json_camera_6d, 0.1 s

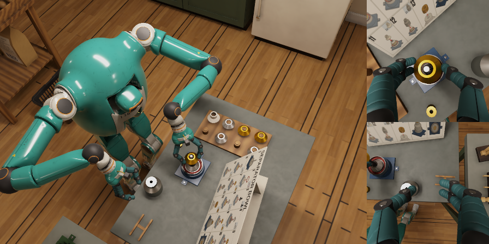R -188 254 1280, 50 63 60, -43 78 -46, 46, tips 0 -32 145, 12 31 146, -12 31 147. L 33 151 1424, 33 83 45, -92 39 -7, 52, tips 0 36 146, 12 -31 146, -12 -36 147. Base. Camera 1397, -7 -54 -84
{"right": {"position": [-0.188, 0.254, 1.280], "rotation": [0.752, 0.026, -0.659, -0.428, 0.779, -0.458], "gripper": 0.046, "thumb": [0.000, -0.032, 0.145], "index": [0.012, 0.031, 0.146], "middle": [-0.012, 0.031, 0.147]}, "left": {"position": [0.033, 0.151, 1.424], "rotation": [0.231, 0.389, -0.891, -0.917, 0.394, -0.066], "gripper": 0.052, "thumb": [0.000, 0.036, 0.146], "index": [0.012, -0.031, 0.146], "middle": [-0.012, -0.036, 0.147]}, "base": [0.000, 0.000, 0.000]}

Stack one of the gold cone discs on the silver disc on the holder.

{"right": {"position": [-0.188, 0.254, 1.279], "rotation": [0.751, 0.025, -0.659, -0.428, 0.779, -0.458], "gripper": 0.046, "thumb": [0.000, -0.031, 0.146], "index": [0.012, 0.031, 0.146], "middle": [-0.012, 0.031, 0.147]}, "left": {"position": [0.034, 0.158, 1.435], "rotation": [0.231, 0.388, -0.892, -0.918, 0.391, -0.067], "gripper": 0.037, "thumb": [0.000, 0.033, 0.145], "index": [0.012, -0.031, 0.146], "middle": [-0.012, -0.031, 0.146]}, "base": [0.000, 0.000, 0.000]}
